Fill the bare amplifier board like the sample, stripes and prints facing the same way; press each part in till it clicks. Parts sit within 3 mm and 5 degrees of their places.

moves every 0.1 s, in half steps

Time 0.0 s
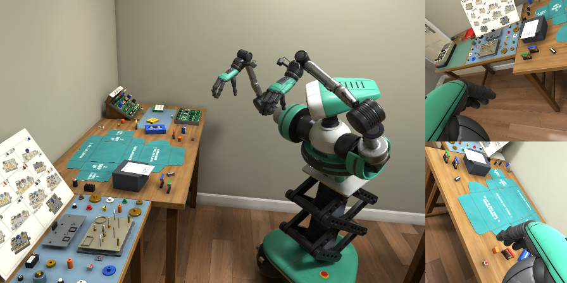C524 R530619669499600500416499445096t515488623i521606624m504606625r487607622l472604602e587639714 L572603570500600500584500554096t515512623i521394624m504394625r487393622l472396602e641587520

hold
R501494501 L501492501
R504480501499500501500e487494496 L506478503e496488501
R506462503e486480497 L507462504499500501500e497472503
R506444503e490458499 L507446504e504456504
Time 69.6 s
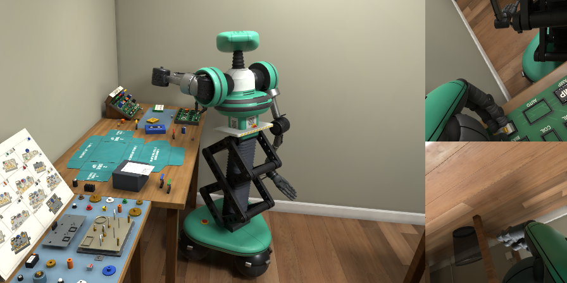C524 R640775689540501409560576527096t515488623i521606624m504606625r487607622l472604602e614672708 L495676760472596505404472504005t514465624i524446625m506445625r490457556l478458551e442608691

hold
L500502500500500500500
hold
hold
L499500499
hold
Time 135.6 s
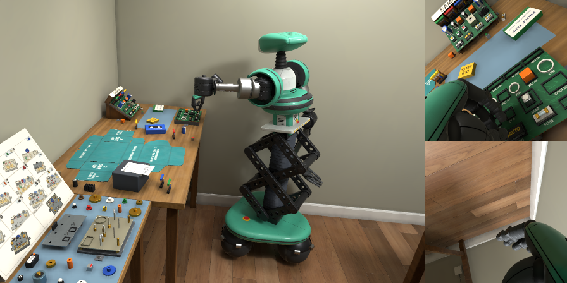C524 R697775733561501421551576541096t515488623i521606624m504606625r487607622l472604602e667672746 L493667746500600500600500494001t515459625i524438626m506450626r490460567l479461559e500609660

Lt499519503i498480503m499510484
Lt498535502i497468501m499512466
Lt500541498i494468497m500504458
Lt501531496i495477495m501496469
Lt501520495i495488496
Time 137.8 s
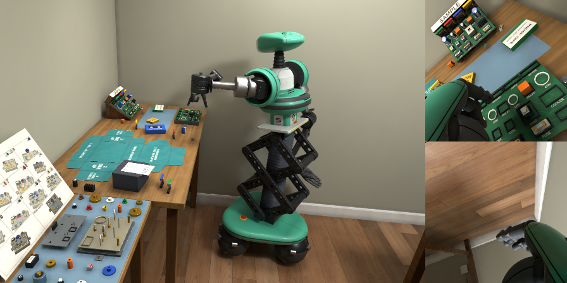C524 R693775729557501418553576538096t515488623i521606624m504606625r487607622l472604602e664672744 L491662752500600501599500489069t515511624i515396624m506456574r490460567l479461559e495607664

B538521450
B542523445
B541522444
B536520450
B529516460
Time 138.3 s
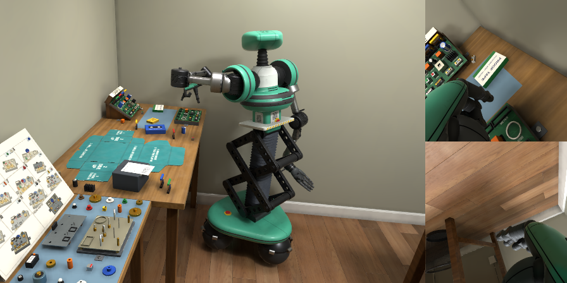C524 R674775718542501409560575528096t515488623i521606624m504606625r487607622l472604602e649672737 L479663777501600500596499472069t515511624i515396624m506456574r490460567l479461559e468607690

B520511473
B509505487
hold
hold
hold
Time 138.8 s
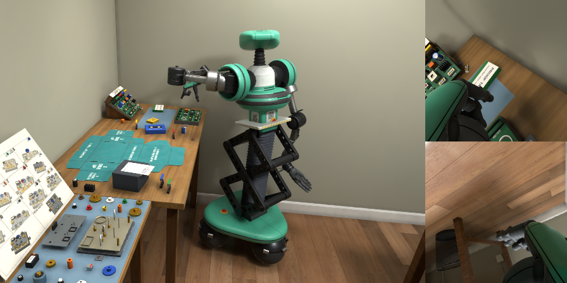C524 R671775716538501408560576526096t515488623i521606624m504606625r487607622l472604602e645672736 L478662782500600500595500468069t515511624i515396624m506456574r490460567l479461559e462607697

hold
hold
hold
hold
hold
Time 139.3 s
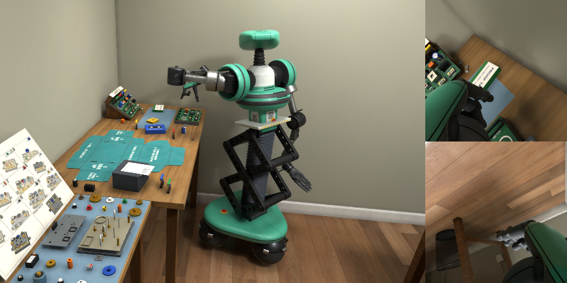C524 R671775716538501408560576526096t515488623i521606624m504606625r487607622l472604602e645672736 L478662782500600500595500468069t515511624i515396624m506456574r490460567l479461559e462607697

hold
hold
L476500499497504503500
L451500499494508506500
L419500496489514508500
L401500494487518510500
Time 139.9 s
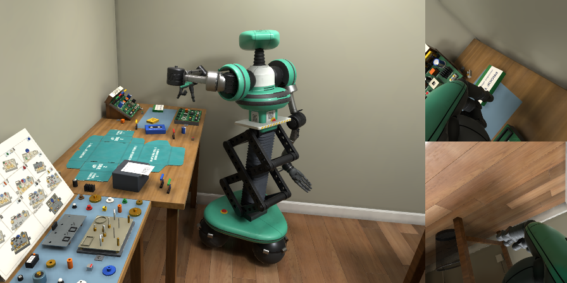C524 R671775716538501408560576526096t515488623i521606624m504606625r487607622l472604602e645672736 L472663782498600498594501465069t515511624i515396624m506456574r490460567l479461559e462607694

L390500494486518511500
L390502494486518511500e497490477
L391506496486518511500
L391508496486518511500
L391512496484518510500
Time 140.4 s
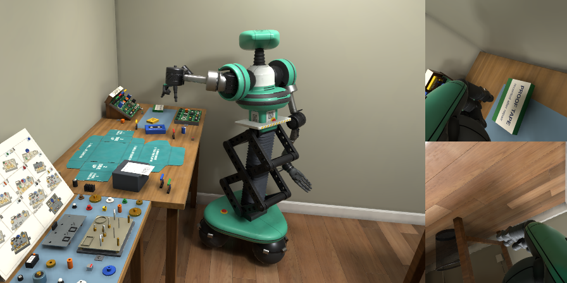C524 R671775716538501408560576526096t515488623i521606624m504606625r487607622l472604602e645672736 L441664780487598485586504449069t515511624i515396624m506456574r490460567l479461559e461605689

L390512494484518510500
L393516494484518510500
L394522496484518510500e503500514
L402528496484518510500
L411530496486516508500
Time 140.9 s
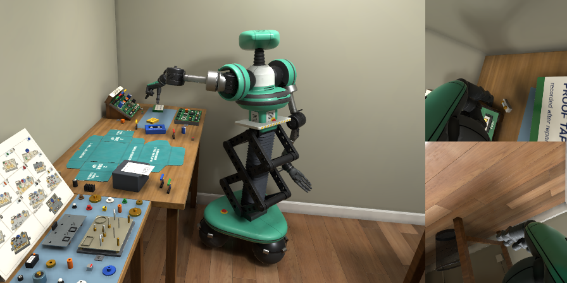C524 R671775716538501408560576526096t515488623i521606624m504606625r487607622l472604602e645672736 L414668778476594474577502436069t515511624i515396624m506456574r490460567l479461559e461606692

L435532497489512506500
L458530500
L482520501499504501500
L494512500
hold
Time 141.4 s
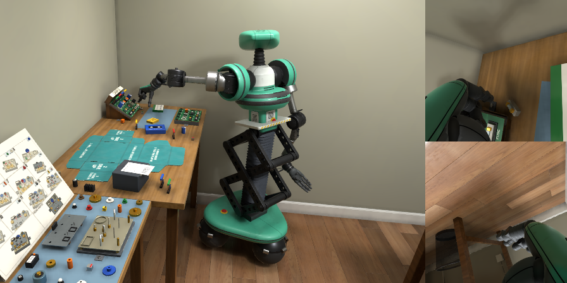C524 R671775716538501408560576526096t515488623i521606624m504606625r487607622l472604602e645672736 L404674778472591470572500431069t515511624i515396624m506456574r490460567l479461559e462610696

hold
hold
L496522507
L492542511499498501500
L493548510
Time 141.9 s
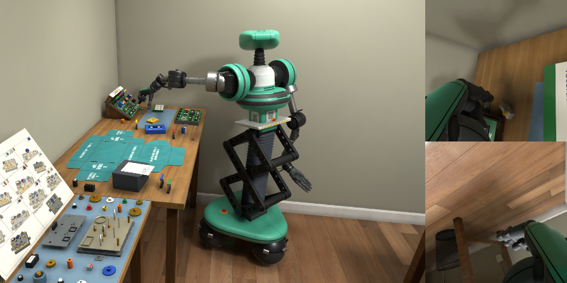C524 R671775716538501408560576526096t515488623i521606624m504606625r487607622l472604602e645672736 L403679779472591470573500432069t515511624i515396624m506456574r490460567l479461559e463612699

L497534503
L500522500
L501512499
L500506500
hold
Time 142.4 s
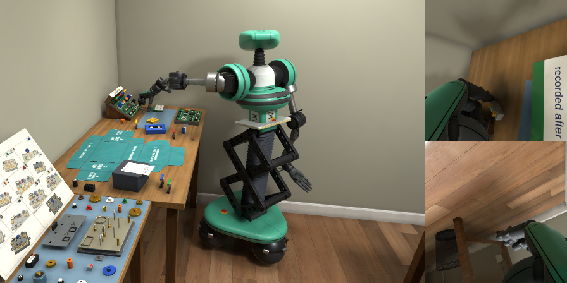C524 R671775716538501408560576526096t515488623i521606624m504606625r487607622l472604602e645672736 L403684779472591470573500432069t515511624i515396624m506456574r490460567l479461559e463615700

hold
hold
L506498497
L510498496
L517500489
L523500486
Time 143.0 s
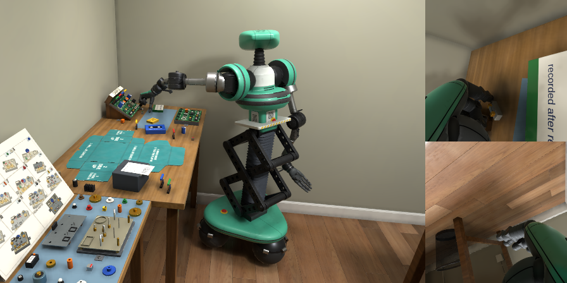C524 R671775716538501408560576526096t515488623i521606624m504606625r487607622l472604602e645672736 L405684778472591470573500432069t515511624i515396624m506456574r490460567l479461559e463614699

L530500482
L531498480e493488470
L530500482e494488475
L527498484
L521500487500500500500
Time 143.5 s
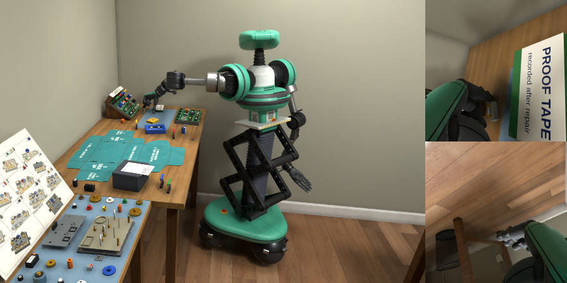C524 R671775716538501408560576526096t515488623i521606624m504606625r487607622l472604602e645672736 L412684774472591470573500432069t515511624i515396624m506456574r490460567l479461559e461612692

L513500490
L504498499
L497494503
L497480503
L499468501
